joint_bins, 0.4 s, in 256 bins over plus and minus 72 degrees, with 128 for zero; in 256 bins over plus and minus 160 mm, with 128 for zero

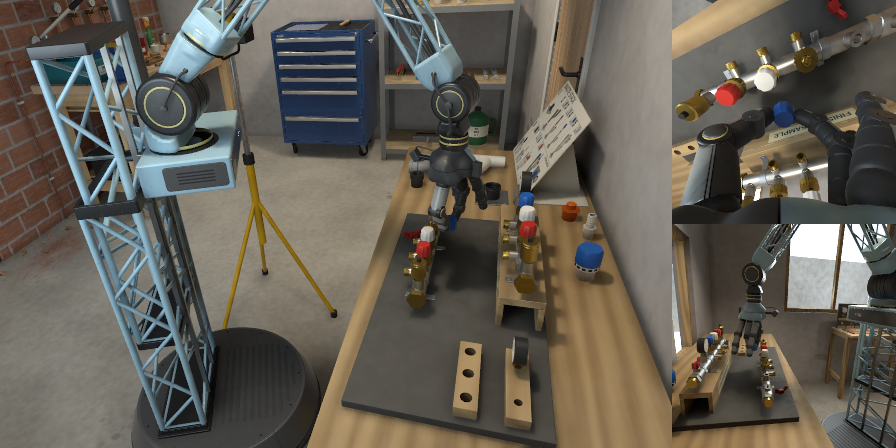R joints 9 39 -15 110 19 33 -77, 649 -214 169, 1 1 -100, 75 66 1, 24, tips 0 -25 174, 30 100 175, 0 23 177, -30 103 173. Torso joints 585. Base. Camera 303 -1137 733, 8 86 -51, 99 -13 -7

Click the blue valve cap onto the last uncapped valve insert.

116 124 124 138 134 122 152 15 128 128 128 128 128 128 128 128 128 128 125 129 128 128 128 128
